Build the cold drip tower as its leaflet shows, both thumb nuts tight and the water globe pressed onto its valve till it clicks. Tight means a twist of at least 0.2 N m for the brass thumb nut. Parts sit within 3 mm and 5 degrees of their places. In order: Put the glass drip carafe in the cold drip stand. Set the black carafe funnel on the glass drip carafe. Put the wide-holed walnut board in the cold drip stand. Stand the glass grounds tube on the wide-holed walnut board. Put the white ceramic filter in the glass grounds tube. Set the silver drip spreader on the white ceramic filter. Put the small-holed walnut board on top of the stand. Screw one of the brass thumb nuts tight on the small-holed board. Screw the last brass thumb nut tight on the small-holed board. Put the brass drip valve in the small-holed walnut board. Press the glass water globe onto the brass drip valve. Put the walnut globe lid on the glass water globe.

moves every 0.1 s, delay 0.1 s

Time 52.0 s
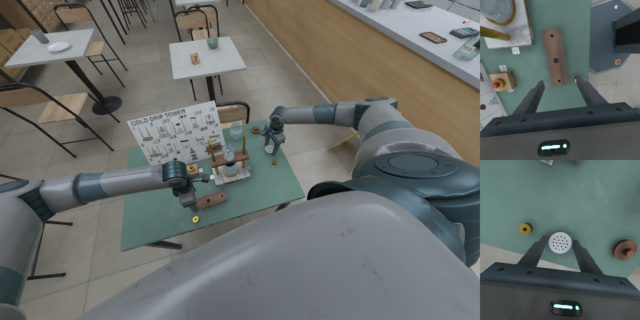C559 R545698389500600500456500590057e606589346 L450679306500600500533500406082e372592276

hold
R500497499
R499490500
R495481501
R482468507
R469458512
R456452515
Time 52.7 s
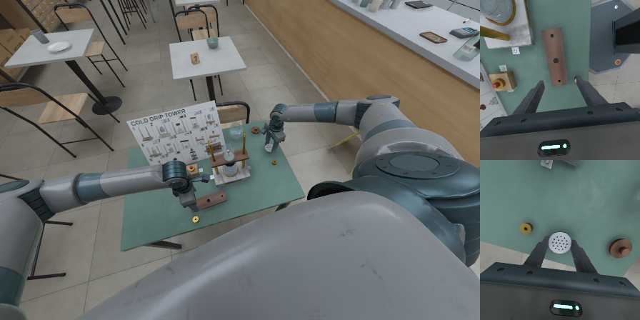C559 R544693390500600500456500590057e607587347 L450679306500600500533500406082e372592276

R448450515
R444449512
R443449508
R443448502
R444448496e462486521
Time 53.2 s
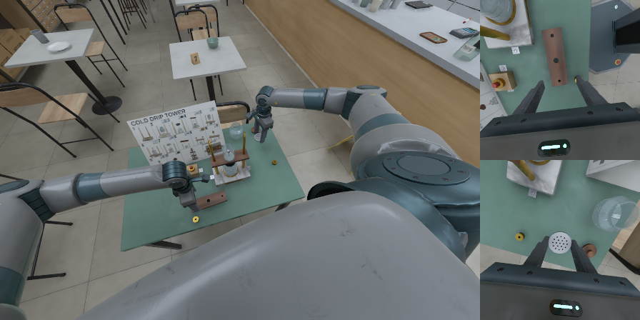C559 R525675396500600500456500590057e596584354 L450679306500600500533500406082e373592276

R445447488
R446447480
R450448471
R455448464
R461450456
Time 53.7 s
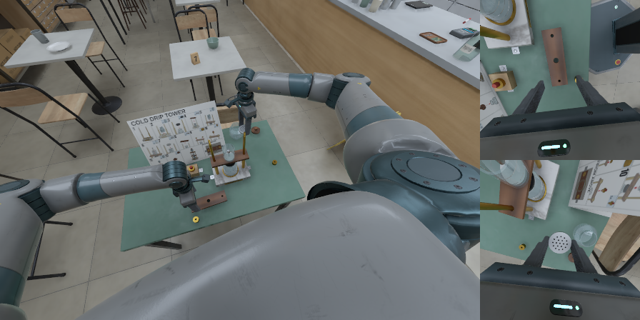C559 R504655391500600500456500590057e583578361 L450679306500600500533500406082e373592276

R467453448
R473458441
R479462437
R485468433
R491476433
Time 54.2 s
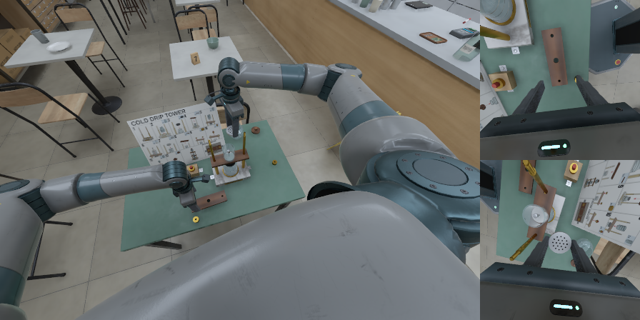C559 R491637372500600500456499590057e576574365 L450679306500600500533500406082e373592276

R496490447
R499502463
R501507480
hold
hold
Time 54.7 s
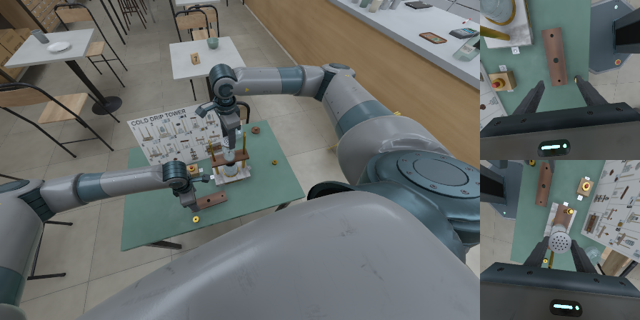C559 R489633354500600500456500590057e572575366 L450679306500600500533500406082e373592276

hold
hold
hold
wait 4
R498505498
R496511497
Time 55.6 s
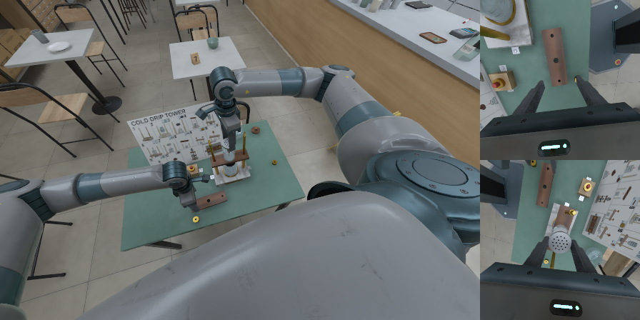C559 R489634353500600500456500590057e572575365 L450679306500600500533500406082e373592276

R496516497
R497517498
R499515498
R499513498
hold
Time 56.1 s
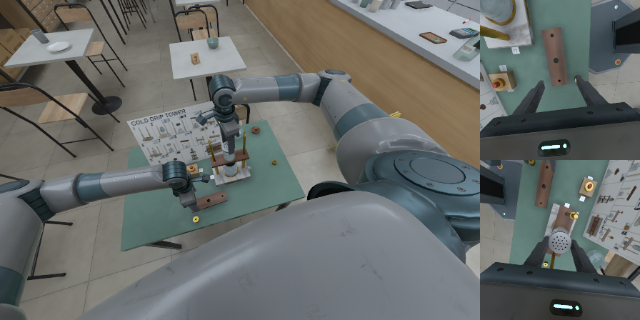C559 R488640352500600499456501590057e571579364 L450679306500600500533500406082e373592276

R499504499
R500501499
L500500499
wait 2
R500501499500500500516
hold
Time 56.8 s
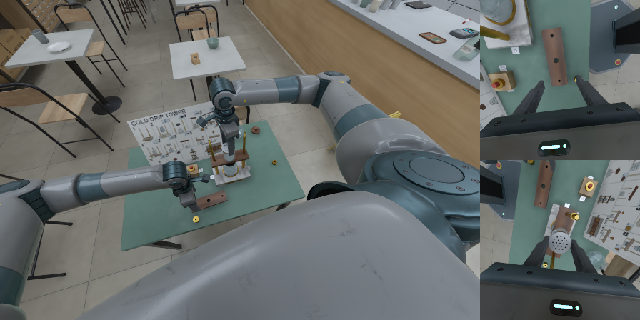C559 R488642352500600500456500590057e571580364 L450679306500600500533500406082e373593276

hold
hold
R500497498 L501500499
R501490498 L505504501
R503482495 L511511504
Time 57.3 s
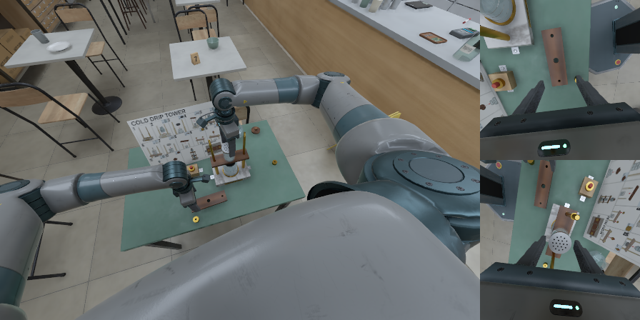C559 R488642352500600500456500590073e571580364 L450679306500600500533500406082e373593276

R513477481 L520522509
R525476466500499500496e515489500 L528530513
R540483455500498500500e528491496 L529531513
R552492455500497500494 L524525510
R560505468500496499500 L515515506
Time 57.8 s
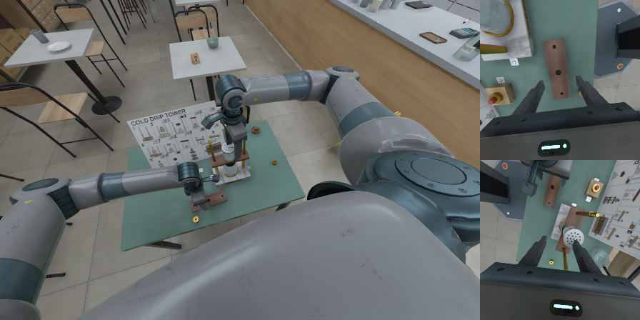C559 R496634342499600500455500589065e576576364 L458688310500600500533500406082e381599280

R564516487500495499497
R561526510499495499500
R555531528499495499497
R548535542499496500500 L500500500
R543537549500496500500
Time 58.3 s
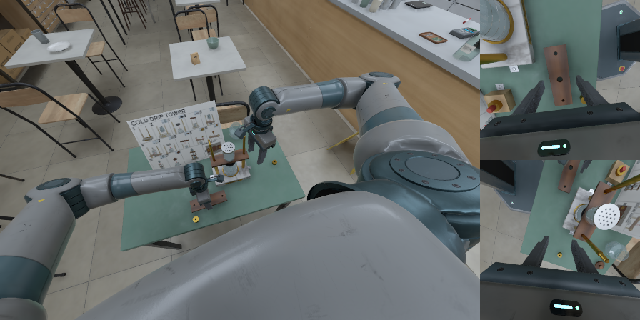C559 R518642343500600500450500586059e600575356 L461691311500600500533500406082e385601282

R540539552501496500500
R538541552501496500495
R538545548501496500500
R538548543501496500500e515501488
R539554533
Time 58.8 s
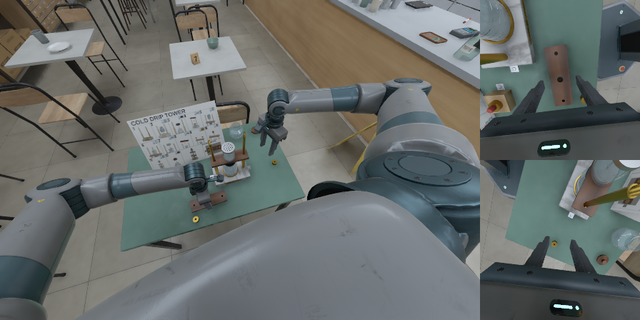C559 R534659362500600499445501584054e614574347 L461691312500600500533500406082e385601281

R538558522501497500500
R536562507501497500500
R531561496
R522552491501498500500
R513540491
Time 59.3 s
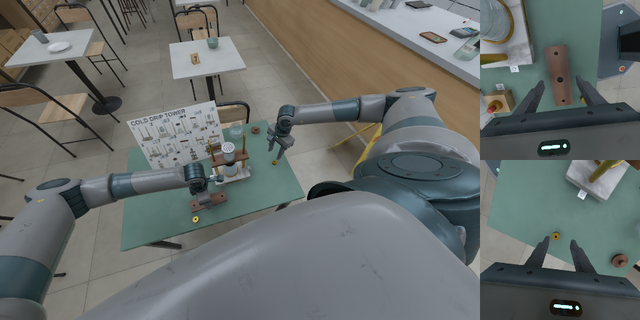C559 R547682369500600499442501581054e619577342 L461691312500600500533500406082e384601281

R506524494
hold
hold
hold
hold
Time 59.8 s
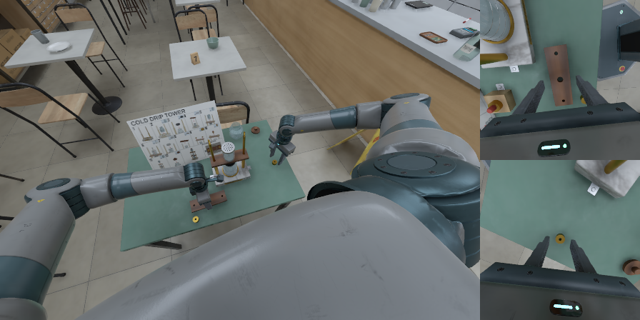C559 R550690367500600500441500581054e619581340 L461691312500600500533500406082e384601281

L500506498
L499514498
L499520498
L499521498
L500516499
R500499499
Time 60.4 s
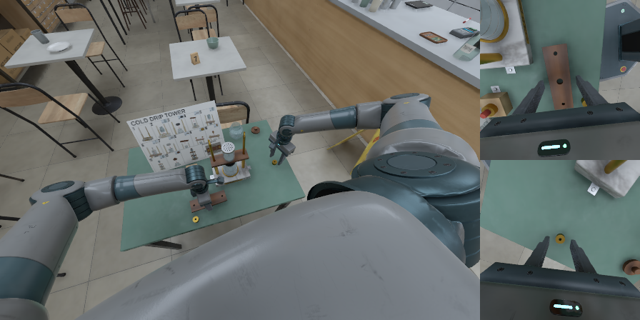C559 R550690367500600500441500581054e619581340 L461696311500600500533500406082e386604280

L500503499
L500500499500500500460
hold
hold
hold
